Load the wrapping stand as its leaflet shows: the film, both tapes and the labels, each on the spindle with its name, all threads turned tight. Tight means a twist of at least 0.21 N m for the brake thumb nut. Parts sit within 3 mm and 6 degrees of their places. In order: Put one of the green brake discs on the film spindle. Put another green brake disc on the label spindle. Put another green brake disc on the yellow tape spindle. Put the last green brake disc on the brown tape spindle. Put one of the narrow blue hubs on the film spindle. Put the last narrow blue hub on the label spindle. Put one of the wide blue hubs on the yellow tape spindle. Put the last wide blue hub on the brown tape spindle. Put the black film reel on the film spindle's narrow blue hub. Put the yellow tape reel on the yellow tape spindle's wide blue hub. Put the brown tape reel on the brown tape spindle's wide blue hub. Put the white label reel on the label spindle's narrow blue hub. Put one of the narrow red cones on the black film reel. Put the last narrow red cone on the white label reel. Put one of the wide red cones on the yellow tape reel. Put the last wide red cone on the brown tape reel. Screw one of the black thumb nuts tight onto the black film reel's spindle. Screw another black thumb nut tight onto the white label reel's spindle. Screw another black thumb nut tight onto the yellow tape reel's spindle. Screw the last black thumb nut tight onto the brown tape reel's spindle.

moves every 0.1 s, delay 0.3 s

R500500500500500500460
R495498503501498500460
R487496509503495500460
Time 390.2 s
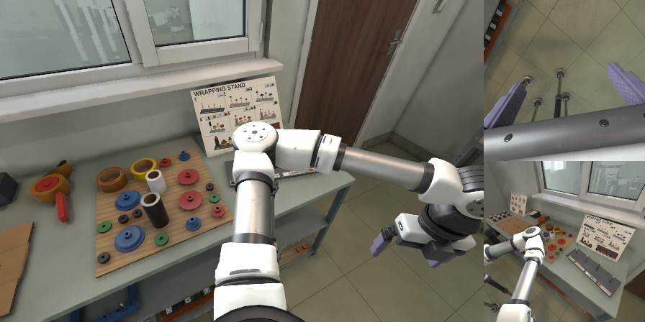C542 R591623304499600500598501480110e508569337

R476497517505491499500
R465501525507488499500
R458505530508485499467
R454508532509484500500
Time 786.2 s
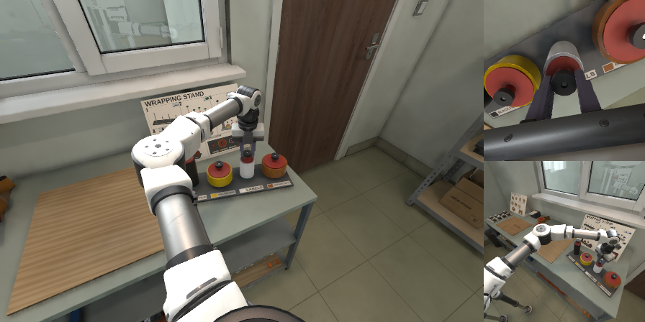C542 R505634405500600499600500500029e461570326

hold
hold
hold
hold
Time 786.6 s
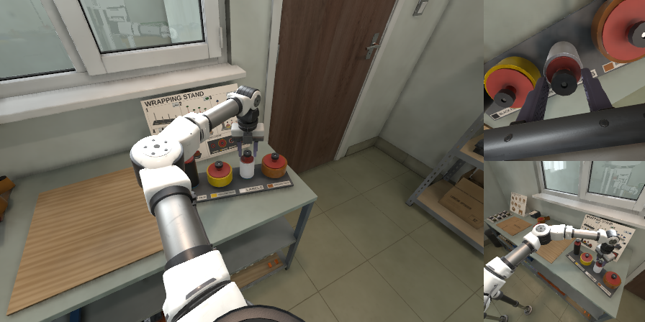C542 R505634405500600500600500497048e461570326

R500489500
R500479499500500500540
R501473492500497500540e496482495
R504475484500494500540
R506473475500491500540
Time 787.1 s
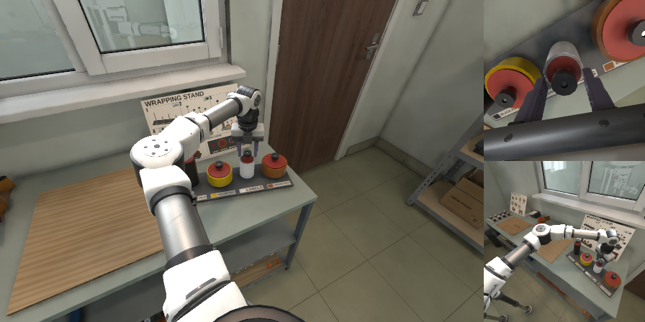C542 R505632405500600500600500496048e461568326

R507469468500489500540
R507467463499488500540
R508468461499488500535
R509472460499488500500
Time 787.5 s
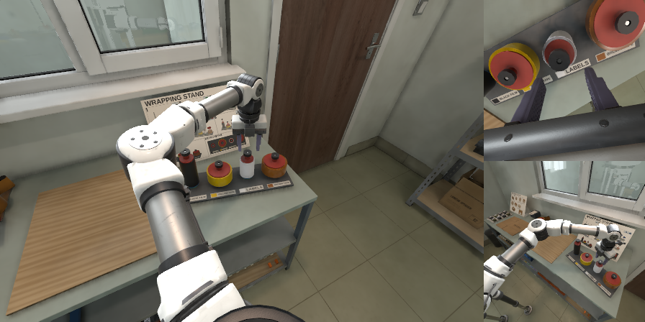C542 R506621398500600500600500506068e456559321

R509477460499488499500
R507485465499490499500
R505492473499493500500
R504497485499496500500
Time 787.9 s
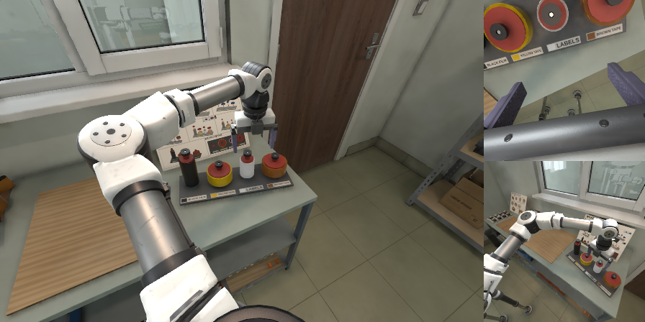C542 R510608382500600500598500522110e449551313

hold
hold
hold
hold
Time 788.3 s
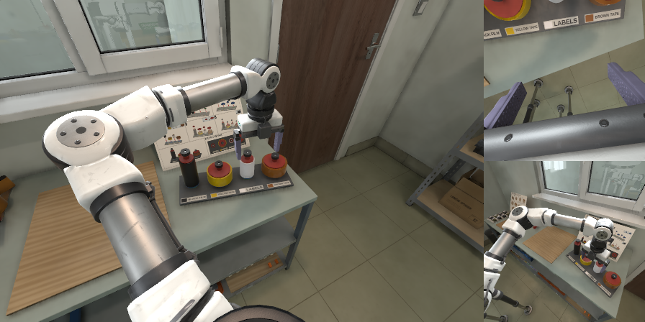C542 R512605373500600500595500531110e447548310

hold
hold
hold
hold
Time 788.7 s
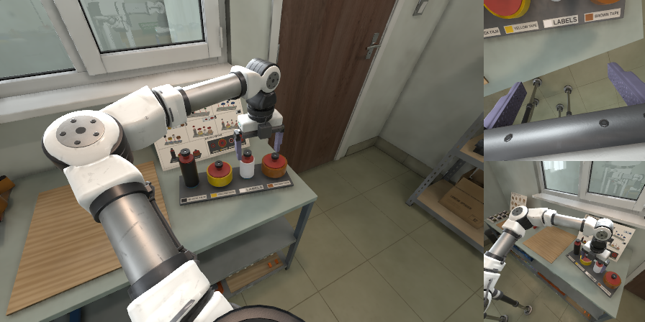C542 R512605373500600500595500531110e447548310

hold
hold
hold
hold
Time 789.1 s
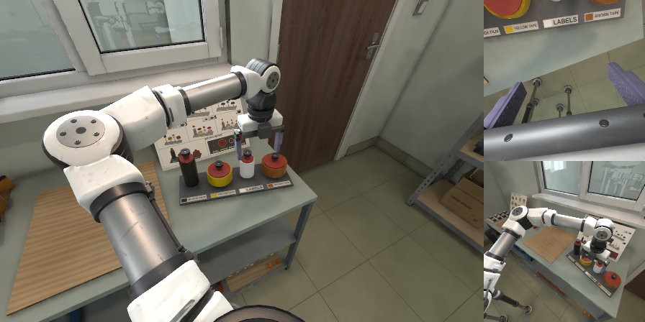C542 R512605373500600500595500531110e447548310

hold
hold
hold
hold
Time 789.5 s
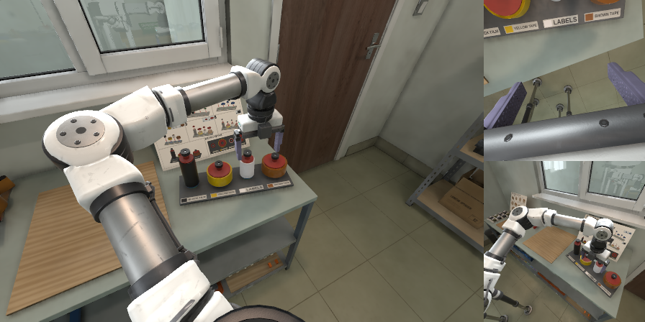C542 R512605373500600500595500531110e447548310

done
